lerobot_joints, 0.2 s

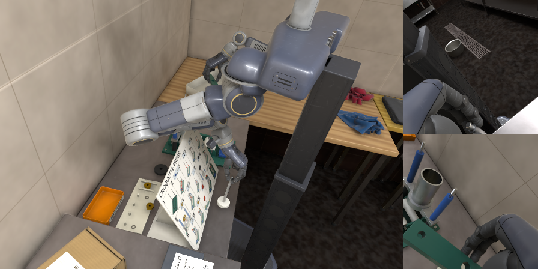R joints 89 58 -84 103 82 -71 -37, 422 -310 1078, 0 1 -100, 71 71 0, 25, tips 16 24 124, 24 64 126, 6 63 124, -10 43 56, -22 42 51. L joints 31 61 -136 120 80 -67 -73, 76 126 966, -2 17 -98, 99 14 0, 3, tips 15 -37 124, 24 -55 125, 7 -55 126, -10 -40 60, -21 -40 54. Torso joints 756. Base. Camera -123 825 1744, 34 -69 -63, -85 -52 10
{"right_j1.pos": 89.0, "right_j2.pos": 58.1, "right_j3.pos": -84.3, "right_j4.pos": 102.8, "right_j5.pos": 81.7, "right_j6.pos": -71.4, "right_j7.pos": -37.2, "right_grip.pos": 26, "right_thumb_x.pos": 15.6, "right_thumb_y.pos": 23.7, "right_thumb_z.pos": 124.4, "right_index_x.pos": 23.9, "right_index_y.pos": 63.8, "right_index_z.pos": 125.7, "right_middle_x.pos": 6.2, "right_middle_y.pos": 63.4, "right_middle_z.pos": 124.5, "right_ring_x.pos": -9.9, "right_ring_y.pos": 43.1, "right_ring_z.pos": 55.7, "right_little_x.pos": -21.9, "right_little_y.pos": 42.0, "right_little_z.pos": 50.6, "left_j1.pos": 30.9, "left_j2.pos": 61.1, "left_j3.pos": -136.1, "left_j4.pos": 120.2, "left_j5.pos": 79.7, "left_j6.pos": -67.0, "left_j7.pos": -72.9, "left_grip.pos": 4, "left_thumb_x.pos": 15.4, "left_thumb_y.pos": -36.8, "left_thumb_z.pos": 124.3, "left_index_x.pos": 24.3, "left_index_y.pos": -55.1, "left_index_z.pos": 125.3, "left_middle_x.pos": 6.6, "left_middle_y.pos": -55.2, "left_middle_z.pos": 125.8, "left_ring_x.pos": -9.8, "left_ring_y.pos": -40.0, "left_ring_z.pos": 60.1, "left_little_x.pos": -21.2, "left_little_y.pos": -39.9, "left_little_z.pos": 54.1, "t1.pos": 756.2, "forward.pos": 0.0, "left.pos": 0.0, "turn_left.pos": 0.0}

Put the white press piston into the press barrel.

{"right_j1.pos": 89.0, "right_j2.pos": 58.2, "right_j3.pos": -84.3, "right_j4.pos": 102.8, "right_j5.pos": 81.7, "right_j6.pos": -71.4, "right_j7.pos": -37.2, "right_grip.pos": 11, "right_thumb_x.pos": 16.5, "right_thumb_y.pos": 42.6, "right_thumb_z.pos": 119.5, "right_index_x.pos": 22.8, "right_index_y.pos": 56.3, "right_index_z.pos": 122.9, "right_middle_x.pos": 5.8, "right_middle_y.pos": 54.3, "right_middle_z.pos": 120.6, "right_ring_x.pos": -10.2, "right_ring_y.pos": 42.5, "right_ring_z.pos": 56.0, "right_little_x.pos": -21.5, "right_little_y.pos": 42.0, "right_little_z.pos": 50.5, "left_j1.pos": 30.9, "left_j2.pos": 61.3, "left_j3.pos": -135.8, "left_j4.pos": 120.7, "left_j5.pos": 79.9, "left_j6.pos": -67.3, "left_j7.pos": -72.5, "left_grip.pos": 0, "left_thumb_x.pos": 16.4, "left_thumb_y.pos": -50.8, "left_thumb_z.pos": 120.3, "left_index_x.pos": 23.1, "left_index_y.pos": -49.7, "left_index_z.pos": 123.5, "left_middle_x.pos": 5.6, "left_middle_y.pos": -48.2, "left_middle_z.pos": 122.8, "left_ring_x.pos": -9.8, "left_ring_y.pos": -41.0, "left_ring_z.pos": 57.1, "left_little_x.pos": -21.2, "left_little_y.pos": -41.0, "left_little_z.pos": 52.1, "t1.pos": 756.3, "forward.pos": -0.1, "left.pos": -0.2, "turn_left.pos": 0.0}
